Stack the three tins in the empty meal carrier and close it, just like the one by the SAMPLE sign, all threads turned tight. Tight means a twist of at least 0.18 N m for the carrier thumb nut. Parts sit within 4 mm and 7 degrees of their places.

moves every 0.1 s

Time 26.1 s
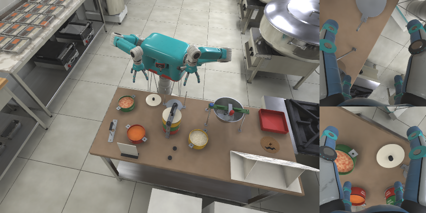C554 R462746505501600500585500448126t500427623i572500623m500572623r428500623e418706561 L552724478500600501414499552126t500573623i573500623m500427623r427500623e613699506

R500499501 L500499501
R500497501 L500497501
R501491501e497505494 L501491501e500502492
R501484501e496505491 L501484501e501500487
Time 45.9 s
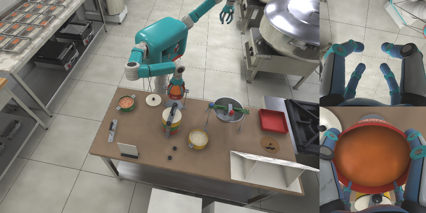C554 R531748470501600500555499417124t500431623i568500624m500568624r431500623e459690458 L628686593499600500428499431042t500528623i528500623m500472623r472500623e622668656

R499502501500500500500i463502503r538502503
R500499501i463502503r538502503
Ri463502503r538502503
Ri463502503r538502503
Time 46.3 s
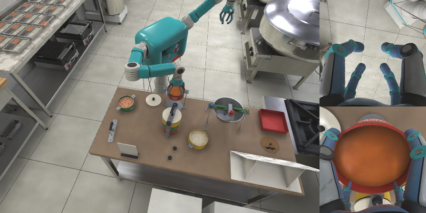C554 R531749470501600500555500417124t500431623i568500624m500568624r431500623e459691458 L628686593499600500428499431042t500528623i528500623m500472623r472500623e622668656

Ri463502503r538502503
Ri463502503r538502503
Ri463502503r538502503
Ri463502503r538502503
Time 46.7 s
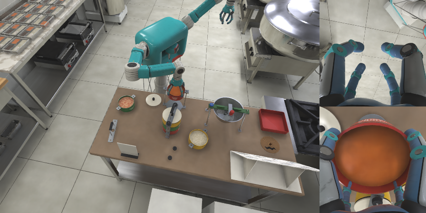C554 R531749470501600500555500417124t500431623i568500624m500568624r431500623e459691458 L628686593499600500428499431042t500528623i528500623m500472623r472500623e622668656

Ri463502503r538502503
Ri463502503r538502503
Ri463502503r538502503
Ri463502503r538502503
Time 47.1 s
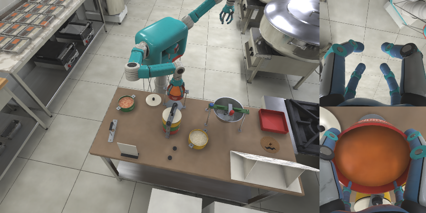C554 R531749470501600500555500417124t500431623i568500624m500568624r431500623e459691458 L628686593499600500428499431042t500528623i528500623m500472623r472500623e622668656

R499502501i463502503r538502503
R499512501i463502503r538502503
R499523501i463502503r538502503
R500529501i463503503r538502503
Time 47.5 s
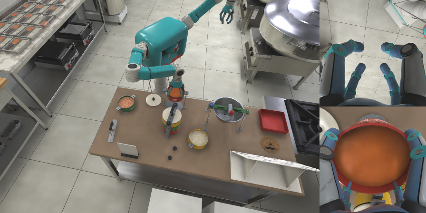C554 R531755470501600500555499417124t500431623i568500624m500568623r431500623e459693457 L628686593499600500428499431042t500528623i528500623m500472623r472500623e622668656

R500533501i463503503r538503503e505512497
R500534501i463503503r538503503
R499533501i463503503r538503503
R499533501i463503503r538503503
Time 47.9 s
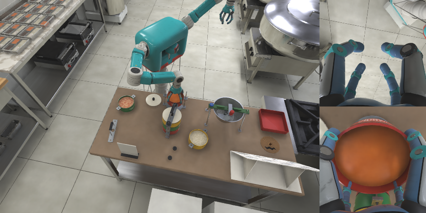C554 R531771470501600500555500417124t500431623i568500624m500568624r431500623e461700455 L628686593499600500428499431042t500528623i528500623m500472623r472500623e622668656

R499529501i463503503r538503503
R499522501i463503503r538503503
R500514500i463503503r538503503
R500510501i463503503r538503503
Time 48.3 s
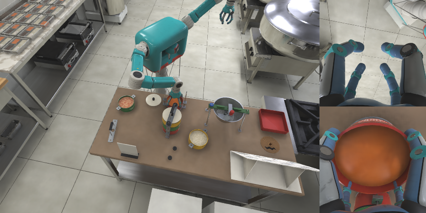C554 R531783470501600500555500417124t500431623i568500624m500568624r431500623e463706455 L628686593499600500428499431042t500528623i528500623m500472623r472500623e622668656

R499507501t500508503i481501504m500481504r519501504
Rt500501500i500500501m500500501r500500501
Rt500499500i501500500m500501500r499500500
Rt500498500i502500500m500502500r498500500
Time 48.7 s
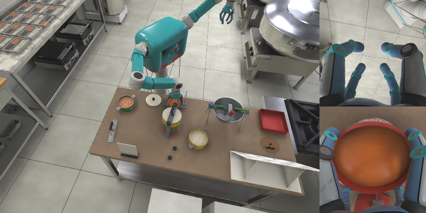C554 R531785470501600500555500417126t500429623i570500623m500570623r429500623e463707455 L628686593499600500428499431042t500528623i528500623m500472623r472500623e622668656

Rt500496500i503500500m500502500r497500500
Rt500493497i507500497m500507497r493500497
Rt500491495i509500495m500510495r491500495
Rt500494496i507500496m500508496r494500496
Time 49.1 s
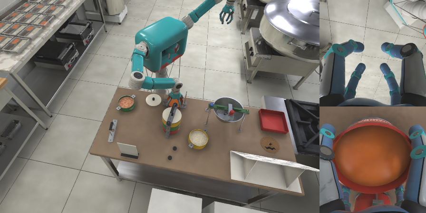C554 R531785470501600500555499417126t500422620i576500621m500576621r423500621e463707455 L628686593499600500428499431042t500528623i528500623m500472623r472500623e622668656

hold
hold
hold
hold
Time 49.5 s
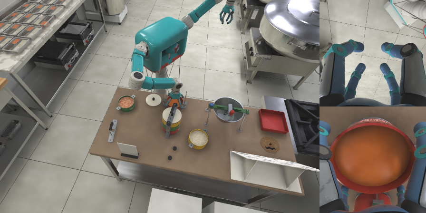C554 R531785470501600500555499417126t500419618i580500619m500581619r420500618e463707455 L628686593499600500428499431042t500528623i528500623m500472623r472500623e622668656

R499493501
R499483501
R497470500
R493459499500498500500e487477503
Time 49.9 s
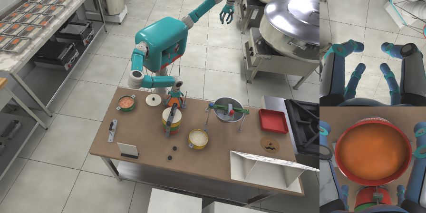C554 R530778470501600500555499417126t500419618i580500619m500581619r420500618e462704455 L628686593499600500428499431042t500528623i528500623m500472623r472500623e622668656

R487454497500496500500e482474505
R482452496500495501500
R475455494500493501500
R468458492500491501500
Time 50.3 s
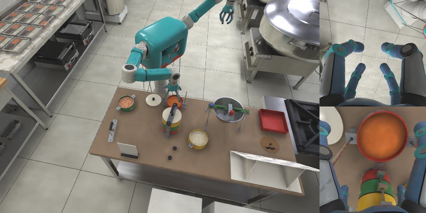C554 R523758468501600500562499421126t500419618i580500619m500581619r420500618e451694458 L628686593499600500428499431042t500528623i528500623m500472623r472500623e622668656

R463464491500489501500
R458469490500487500500
R455478489500486500500
R452487488500485501500
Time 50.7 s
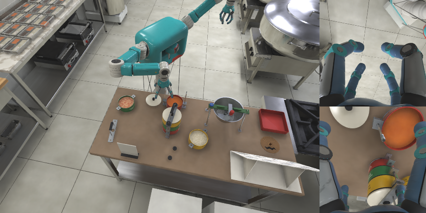C554 R505745463501600500575499434126t500419618i580500619m500581619r420500618e432689465 L628686593499600500428499431042t500528623i528500623m500472623r472500623e622668656

R451498489500485501500
R451510490501486500500
R453518495501486500500
R452521500500485501500
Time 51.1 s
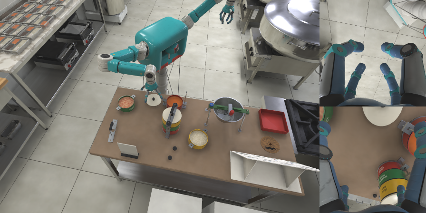C554 R484749460501600501588500452126t500419618i580500619m500581619r420500618e413689477 L628686593499600500428499431042t500528623i528500623m500472623r472500623e622668656

R453520506499485500500
R453521510500485500500e469498539
R454521512500486500500e473499540
R456521512500486500500e477498540
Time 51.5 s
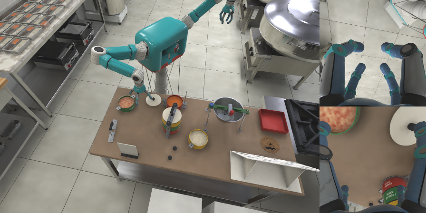C554 R463758463501600500596499473126t500419618i580500619m500581619r420500618e400688495 L628686593499600500428499431042t500528623i528500623m500472623r472500623e622668656

R455521513500486500500
R455521513500486501500
R458519512500487501500
R462517511500488500500
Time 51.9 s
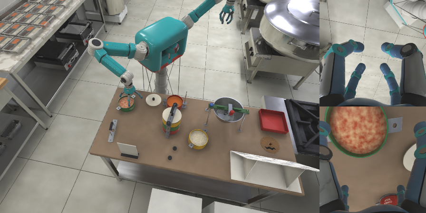C554 R444768469500600500600500493126t500419618i580500619m500581619r420500618e393686512 L628686593499600500428499431042t500528623i528500623m500472623r472500623e622668656

R470513509500491500500e494499524
R479509506500493500500
R488505503500496500500
hold
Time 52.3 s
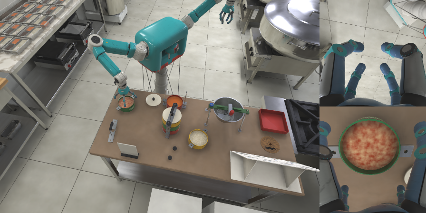C554 R434773472500600500600500504126t500419618i580500619m500581619r420500618e391685519 L628686593499600500428499431042t500528623i528500623m500472623r472500623e622668656

hold
hold
hold
hold
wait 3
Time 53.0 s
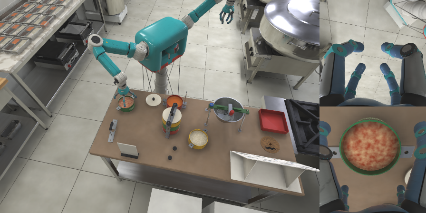C554 R434773472500600500600500504126t500419618i580500619m500581619r420500618e391685519 L628686593499600500428499431042t500528623i528500623m500472623r472500623e622668656

R500509498
R499518496500499500500
R498521497
R499520499
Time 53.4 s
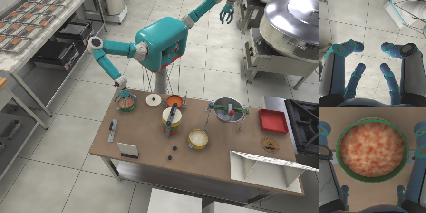C554 R433780470500600500600500505126t500419618i580500619m500581619r420500618e392685514 L628686593499600500428499431042t500528623i528500623m500472623r472500623e622668656

R500518500
R500515500e502505488
R500508500
R500502500
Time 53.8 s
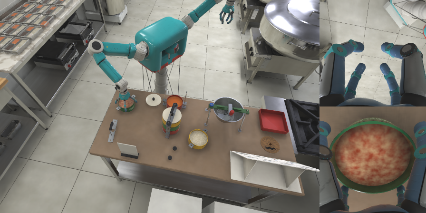C554 R434786470500600500600500505126t500419618i580500619m500581619r420500618e393687509 L628686593499600500428499431042t500528623i528500623m500472623r472500623e622668656

R499499501
Rt500505503i495500503m500494503r503500502
Rt500513505i487500504m500486504r510500505
Ri487500504r510500505
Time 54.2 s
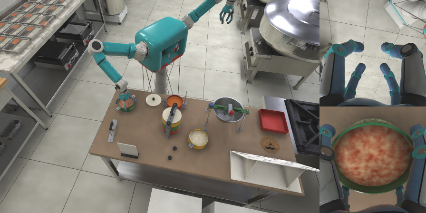C554 R433786470500600500600500505126t500427622i573500622m500572622r424500621e393687510 L628686593499600500428499431042t500528623i528500623m500472623r472500623e622668656

Rt500509502i489500502r510500503
Ri498500501m500498501r508500501
R500499500t500492497i497500501m500496501r502500500
Rt500500501i483500504m500482504r513500504
Rt500511504i469500504m500469504r527500505
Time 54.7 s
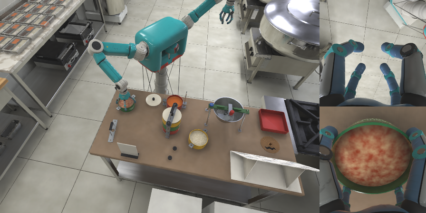C554 R434786470500600500600500505126t500426621i570500623m500569622r430500623e393687509 L628686593499600500428499431042t500528623i528500623m500472623r472500623e622668656

Rt500520506i460500503m500460502r538500504
Ri460500502
R500497500t500517504m500461501r537500503
R501488500i461500502
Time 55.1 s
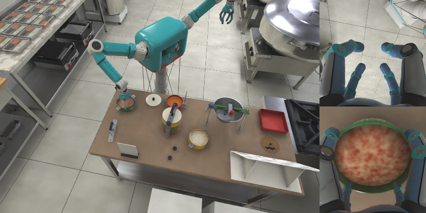C554 R434785470500600500600500505124t500430623i568500623m500567623r432500623e393687510 L628686593499600500428500431042t500528623i528500623m500472623r472500623e622668656

R504477499500501500500
R515467497500504500500
R526461493500508500500
R534462490500511500500e503505486
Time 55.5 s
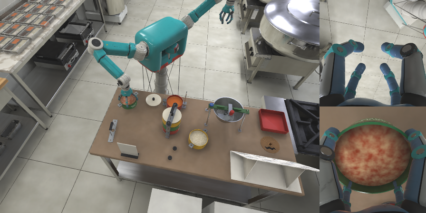C554 R442772468500600500600500496124t500430623i568500623m500567623r432500623e393686512 L628686593499600500428500431042t500528623i528500623m500472623r472500623e622668656

R539466489500513500500e506507476
R541467489500513500500
R541467488500513500500
R541468489500512500500
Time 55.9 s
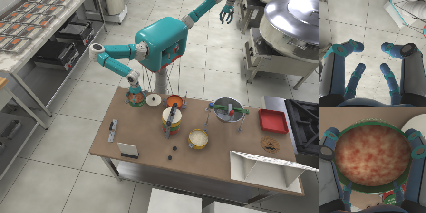C554 R460758463500600500597501477124t500430623i568500623m500567623r432500623e397688499 L628686593499600500428499431042t500528623i528500623m500472623r472500623e622668656

R541468489500512500500
R541467490499513499500
R541467491499514499500
R541467494500513500500
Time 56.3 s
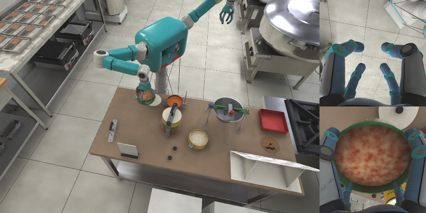C554 R478745458500600500591500458124t500430623i568500623m500567623r432500623e407688484 L628686593499600500428500431042t500528623i528500623m500472623r472500623e622668656

R542467498500513500500
R543469504500512500500t500516503i461501502r537501503
R544472509500512500500i461501502r537501503
R545480513499513500500i461501502r537501503e541493477
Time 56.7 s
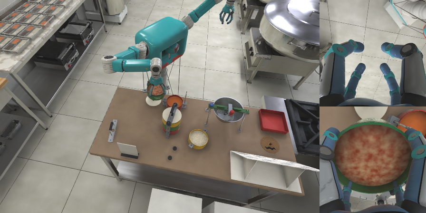C554 R497733460500600500581501441123t500430623i568500623m500567623r432500623e423687470 L628686593499600500428500431042t500528623i528500623m500472623r472500623e622668656

R545488513499515500500i461501502r537502503
R547493513500516499500i461502502r537502503
R549496514500516499500i461502502r537502503
R546498513500514499500i461502502r537502503
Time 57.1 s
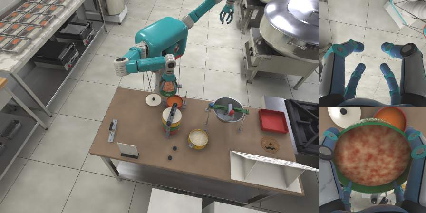C554 R518732466500600500565500424123t500430623i568500623m500567623r432500623e444685462 L628686593499600500428500431042t500528623i528500623m500472623r472500623e622668656

R540499512500512500500i461502502r537502503
R529499509500510500500i461502502r537502503
R519498506500507499500i461502502r537502503e520495500
R509497503i461502502r537502503
